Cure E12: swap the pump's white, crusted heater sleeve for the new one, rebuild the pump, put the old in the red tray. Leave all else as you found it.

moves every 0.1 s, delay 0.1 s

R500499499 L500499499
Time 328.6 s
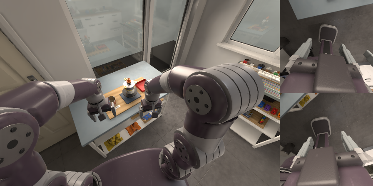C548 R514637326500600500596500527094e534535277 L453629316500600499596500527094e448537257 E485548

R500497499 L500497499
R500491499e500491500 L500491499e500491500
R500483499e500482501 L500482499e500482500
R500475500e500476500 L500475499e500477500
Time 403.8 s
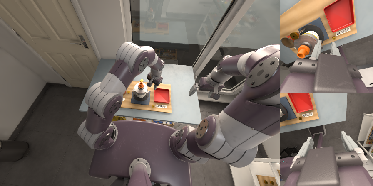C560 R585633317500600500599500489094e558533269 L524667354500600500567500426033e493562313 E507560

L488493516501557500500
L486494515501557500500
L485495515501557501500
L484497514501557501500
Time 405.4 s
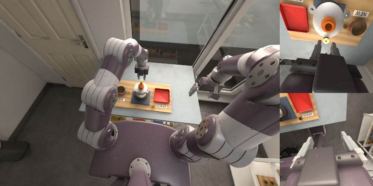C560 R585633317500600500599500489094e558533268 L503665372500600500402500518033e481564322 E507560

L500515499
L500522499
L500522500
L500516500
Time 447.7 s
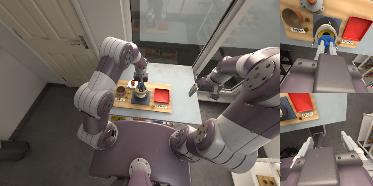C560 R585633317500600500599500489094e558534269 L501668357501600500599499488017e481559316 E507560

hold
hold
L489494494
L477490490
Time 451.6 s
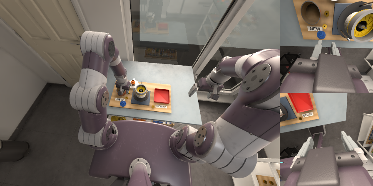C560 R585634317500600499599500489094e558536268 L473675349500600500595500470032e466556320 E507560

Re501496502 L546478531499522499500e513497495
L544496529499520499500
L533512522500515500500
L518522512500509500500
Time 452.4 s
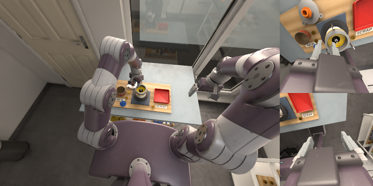C560 R585634317500600500599500489094e558535268 L493675363500600499580500440032e478563323 E507560

hold
hold
L499510500
L500520499
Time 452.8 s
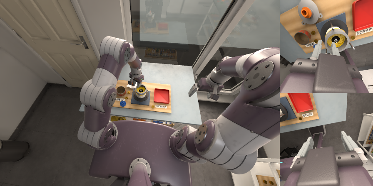C560 R585634317500600500599500489094e558535268 L493676363500600500580500440032e478563323 E507560

L500524499
L500520499
L499512499
L499504499
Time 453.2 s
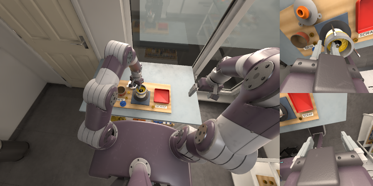C560 R585634317500600500599500489094e558535268 L493685363500600499580500440032e480569326 E507560

L499500499
hold
L500499499501500500468
hold
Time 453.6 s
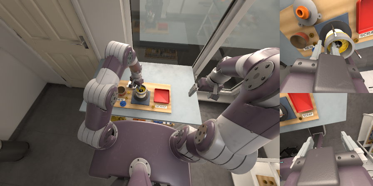C560 R585634317500600500599500489094e558535268 L493685363500600500580500440032e480570327 E507560

hold
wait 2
L499497500
L499495500
L499490499
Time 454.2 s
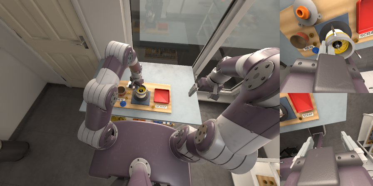C560 R585634317500600500599500489094e558535268 L493685363500600500580500440009e480569327 E507560

L499484499
L499474499
L499468498
L500469498
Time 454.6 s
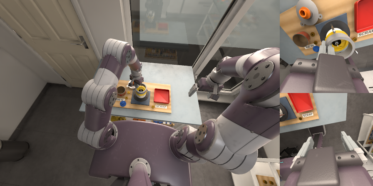C560 R585634317500600500599500489094e558535268 L493679363500600501580500440009e479565324 E507560

L500475499
L500485500
hold
L499499499
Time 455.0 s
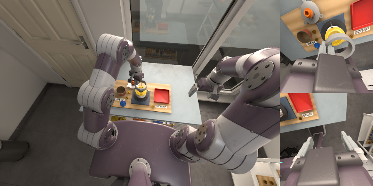C560 R585634317500600500599500489094e558535268 L494669363500600501580500440009e477559320 E507560

hold
L497498498
L485494497
L469491495
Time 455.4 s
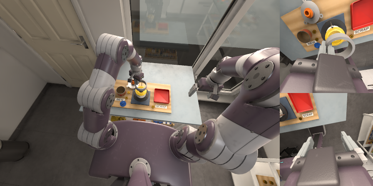C560 R585634317500600500599500489094e558535268 L493669363500600500580500440009e477558320 E507560

L450494492
L437502490
L432511489
L433519488
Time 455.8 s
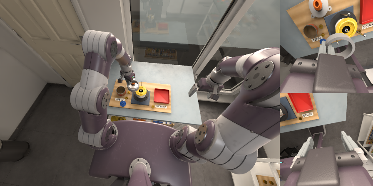C560 R585634317500600500599500489094e558535268 L475667361501600501580500440009e467554318 E507560

L436527489
L440535490
L447544491
L455551492
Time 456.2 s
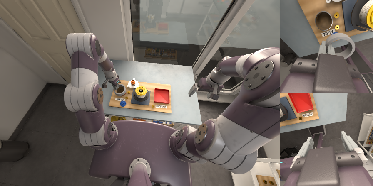C560 R585634317500600500599500489094e558535268 L450678356501600500580499440009e452559323 E507560

L465559493
L475562495500500501500
L486557497
L495549498
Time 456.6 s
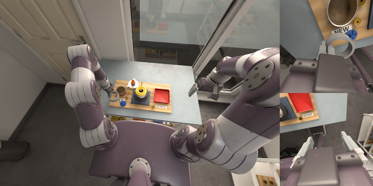C560 R585634317500600500599500489094e559535268 L435701354501600499580499440009e440578331 E507560

L499534499
L500521499
L501509499
hold
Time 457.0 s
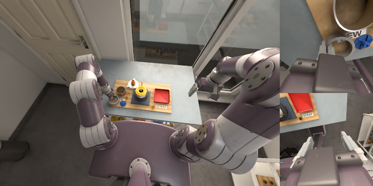C560 R585634317500600500599500489094e559535268 L433717354501600500580499440009e438592335 E507560

hold
hold
L501503498500500500515
hold
